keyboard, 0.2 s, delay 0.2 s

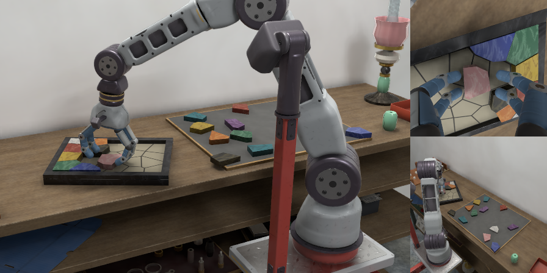R -244 582 1278, -13 99 3, -96 -13 26, 59, tips 19 -37 138, 18 38 138, -18 38 138, -18 -40 142. Camera 620, 0 38 93, 100 -1 0

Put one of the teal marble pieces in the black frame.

> a12 w3 ring 0 1 -1
